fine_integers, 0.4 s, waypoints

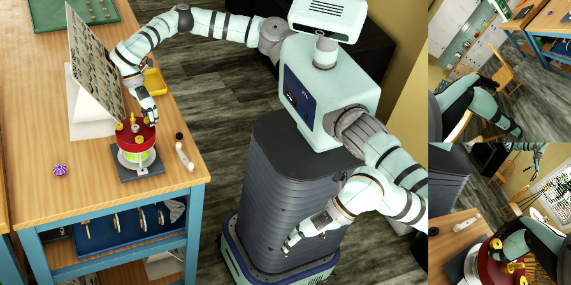R 539 -144 154, 0 0 -100, -20 98 0, 23, tips 14 23 104, 20 60 105, 5 59 105. L 357 448 248, 0 0 -100, -100 0 0, 81, tips 13 10 103, 18 -89 104, 3 -90 105. Base. Camera 841 877 1188, -32 -61 -73, -92 39 8
53852,-14362,15361,3163,-31221,-13,2312,1374,2332,10423,2006,5957,10522,514,5852,10540,35661,44789,24849,22211,-22190,-7,8060,1269,1032,10331,1783,-8902,10427,343,-8951,10525,0,0,0

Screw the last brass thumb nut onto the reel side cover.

53752,-14279,15370,-1171,-31413,83,216,1540,4590,9639,1838,4808,10268,511,4708,10139,35598,44813,24852,22212,-22192,-8,8060,1269,1032,10331,1783,-8902,10426,343,-8951,10525,-6,-1,-3
